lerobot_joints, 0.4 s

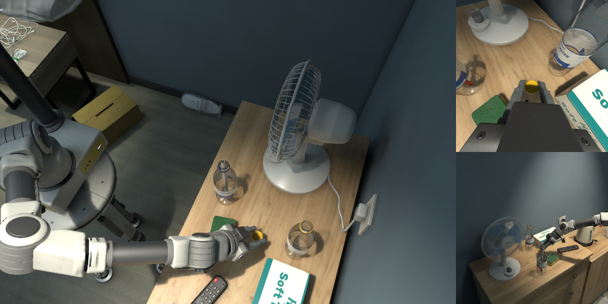R joints 46 66 62 89 -32 32 -46, 650 41 59, 37 53 -76, 82 -57 0, 30. Torso joints 377. Camera 721 -240 1032, -22 44 -87, 93 37 -4
{"j1.pos": 46.4, "j2.pos": 66.2, "j3.pos": 62.3, "j4.pos": 88.8, "j5.pos": -32.1, "j6.pos": 31.7, "j7.pos": -46.2, "grip.pos": 38, "t1.pos": 377.0}

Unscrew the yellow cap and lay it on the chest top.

{"j1.pos": 45.7, "j2.pos": 69.9, "j3.pos": 60.5, "j4.pos": 88.7, "j5.pos": -35.1, "j6.pos": 29.0, "j7.pos": -46.1, "grip.pos": 26, "t1.pos": 377.2}
